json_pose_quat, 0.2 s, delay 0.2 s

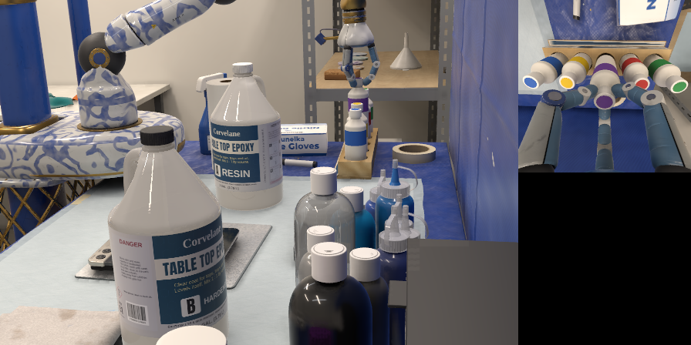R 658 219 210, 5 -3 -100, 51 86 0, 22, tips 0 -19 145, 17 9 146, -16 9 145. Base. Camera 755 -1519 503, -20 94 -29, 98 19 -5
{"arm": {"position": [0.658, 0.219, 0.210], "rotation": [0.030, 0.264, 0.964, -0.009], "gripper": 0.022, "thumb": [0.000, -0.019, 0.145], "index": [0.017, 0.009, 0.146], "middle": [-0.016, 0.009, 0.145]}, "base": [0.000, 0.000, 0.000]}

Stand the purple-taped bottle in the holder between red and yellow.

{"arm": {"position": [0.660, 0.218, 0.184], "rotation": [0.028, 0.260, 0.965, -0.005], "gripper": 0.007, "thumb": [0.000, 0.003, 0.133], "index": [-0.012, -0.009, 0.123], "middle": [0.012, -0.006, 0.125]}}
